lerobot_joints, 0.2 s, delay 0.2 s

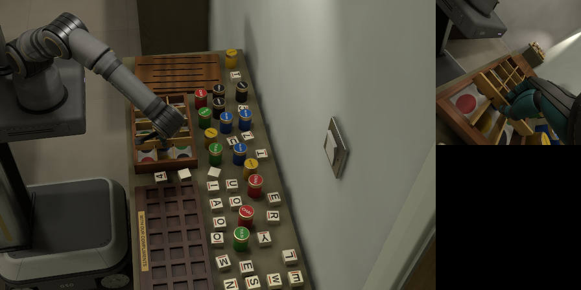R joints 53 44 11 78 20 85 -141, 395 -237 56, 4 1 -100, -2 100 1, 0, tips 13 33 104, 18 46 105, 4 45 106. Torso joints 489. Base. Camera 338 -1231 1139, 14 66 -74, 98 -18 3
{"j1.pos": 53.0, "j2.pos": 44.1, "j3.pos": 11.5, "j4.pos": 78.0, "j5.pos": 19.6, "j6.pos": 85.1, "j7.pos": -141.0, "grip.pos": 0, "thumb_x.pos": 13.1, "thumb_y.pos": 32.8, "thumb_z.pos": 103.8, "index_x.pos": 17.9, "index_y.pos": 45.5, "index_z.pos": 105.2, "middle_x.pos": 3.7, "middle_y.pos": 45.1, "middle_z.pos": 105.8, "t1.pos": 489.0, "forward.pos": 0.0, "left.pos": 0.0, "turn_left.pos": 0.0}

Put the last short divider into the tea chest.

{"j1.pos": 53.4, "j2.pos": 48.0, "j3.pos": 11.5, "j4.pos": 76.2, "j5.pos": 20.2, "j6.pos": 84.9, "j7.pos": -141.7, "grip.pos": 0, "thumb_x.pos": 15.1, "thumb_y.pos": 49.8, "thumb_z.pos": 96.8, "index_x.pos": 16.7, "index_y.pos": 33.5, "index_z.pos": 100.3, "middle_x.pos": 3.7, "middle_y.pos": 39.1, "middle_z.pos": 101.8, "t1.pos": 488.9, "forward.pos": 0.2, "left.pos": 0.2, "turn_left.pos": 0.0}
